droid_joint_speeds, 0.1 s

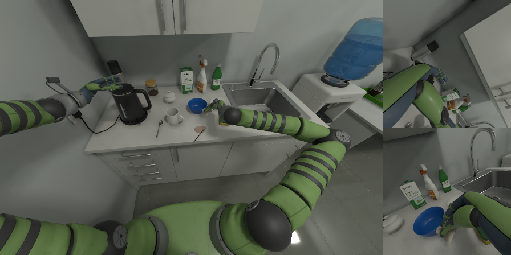R joints -121 -62 -89 132 -133 72 137, 638 -169 101, 51 54 -67, 75 -65 5, 6, tips 15 32 146, 23 50 143, 6 55 143. L joints 17 -2 0 121 97 40 -35, 605 258 326, 40 -91 -4, -89 -40 20, 118, tips 15 27 141, 23 -110 144, 6 -110 144. Torso joints 418. Camera 50 -9 619, 66 -7 -75, -11 -99 0

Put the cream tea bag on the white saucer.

[0.11, 0.07, 0.03, -0.51, 0.32, -0.34, -0.58, 0.96, 0.000, 0.000, 0.000, 0.000, 0.000, 0.000, 0.000, 0.000, 0.000, 0.00, 0.00, 0.00, 0.00, 0.00, 0.00, 0.00, 0.00, 0.000, 0.000, 0.000, 0.000, 0.000, 0.000, 0.000, 0.000, 0.000, 0.000]
